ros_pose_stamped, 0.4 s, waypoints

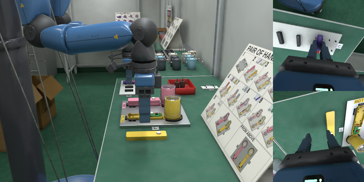R 430 -318 908, 0 0 -100, -8 100 0, 52. L 327 297 827, 0 0 -100, -8 100 0, 16. Base. Camera 462 -999 1201, -7 95 -31, 100 7 -2
right_pose: {position: {x: 0.4303, y: -0.3184, z: 0.9076}, orientation: {x: 0.041, y: -0.999, z: -0.001, w: 0.001}}
right_gripper: {position: 0.0516}
left_pose: {position: {x: 0.3268, y: 0.2969, z: 0.8269}, orientation: {x: 0.038, y: -0.999, z: -0.001, w: 0.002}}
left_gripper: {position: 0.0163}
base: {forward: 0.0000, left: 0.0000, turn_left: 0.000}

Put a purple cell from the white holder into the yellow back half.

right_pose: {position: {x: 0.4303, y: -0.3183, z: 0.9076}, orientation: {x: 0.041, y: -0.999, z: 0.000, w: 0.002}}
left_pose: {position: {x: 0.3339, y: 0.2556, z: 0.8583}, orientation: {x: 0.038, y: -0.999, z: -0.001, w: 0.001}}
left_gripper: {position: 0.0083}
base: {forward: -0.0002, left: 0.0000, turn_left: 0.000}
